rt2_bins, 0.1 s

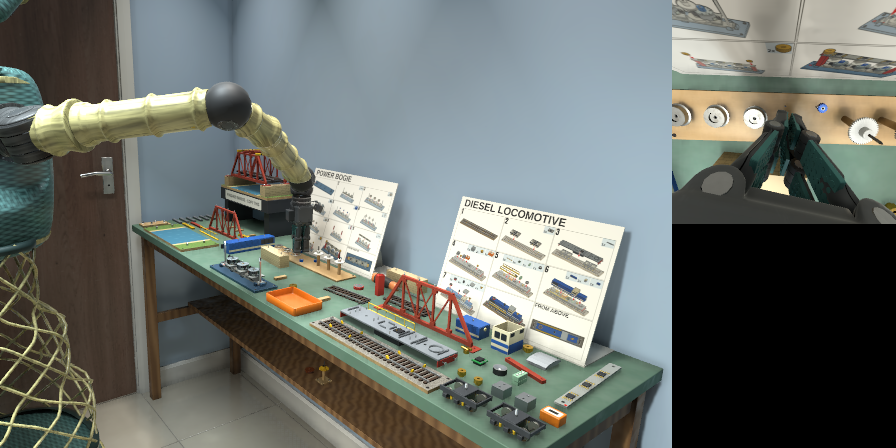R 752 -545 49, 0 0 -100, -49 -87 0, 3. Base. Camera -559 -1681 529, 78 59 -22, 61 -79 3

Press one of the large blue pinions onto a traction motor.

0 125 127 146 128 128 128 255 128 128 128
